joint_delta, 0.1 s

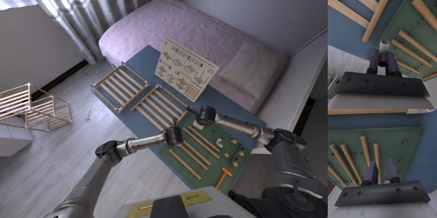R joints 24 52 -57 124 47 -89 13, 340 -245 100, 1 0 -100, 73 -68 0, 25. L joints 33 7 -80 111 36 -106 60, 269 -69 103, 0 0 -100, -50 -87 0, 20. Torso joints 441. Base. Camera 215 -10 784, 36 -6 -93, -17 -98 0

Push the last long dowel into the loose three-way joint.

R419576504567468547562500 L500500500500500499500480 B500500500
